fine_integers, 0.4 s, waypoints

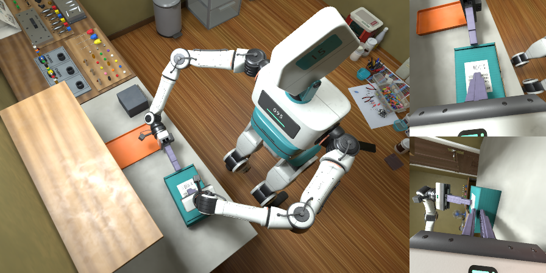R 514 -144 865, 14 97 -21, -3 -21 -98, 13. L 534 -19 881, -6 -49 -87, -99 14 -1, 0. Base. Camera 752 281 2120, -31 -34 -89, -80 60 4
51415,-14388,86536,-17784,1298,-1022,1306,53381,-1945,88057,17795,-20562,4718,0,0,0,0

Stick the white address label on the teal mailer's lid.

51460,-14128,86514,-17761,1288,-987,1300,52570,-5769,87499,17692,-20510,4692,0,4,-4,-1
